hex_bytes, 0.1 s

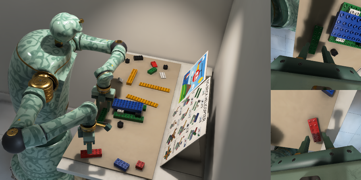R -134 1018 907, 1 100 0, 16 0 -99, 43. L -93 1004 1160, 0 100 1, 99 0 -17, 43. Base. Camera 1084, 4 60 80, 100 -7 0

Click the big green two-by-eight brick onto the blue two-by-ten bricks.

8008008008008008009AD7F97F382B8037FE81E9CE800800800
